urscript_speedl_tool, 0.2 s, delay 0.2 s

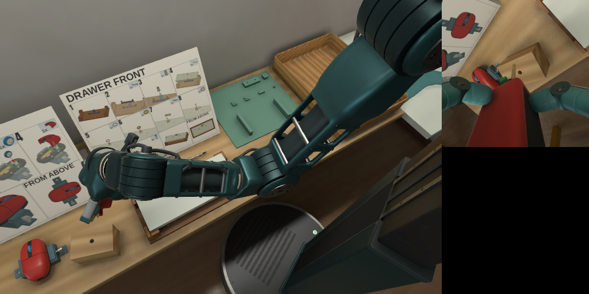R -241 593 234, -38 92 -5, 63 22 -74, 41, tips 0 -33 140, 20 12 136, -26 15 138. Base. Camera 831, 2 85 53, 100 -3 0

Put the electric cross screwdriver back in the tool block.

speedl(in_tool([-0.119, -0.009, 0.055, -0.43, 0.59, 0.00]), a=5)
rq_move(211)
set_thumb([0.000, 0.000, 0.000])
set_index([0.000, 0.000, 0.000])
set_middle([0.000, 0.000, 0.000])
set_base([0.000, 0.000, 0.00])
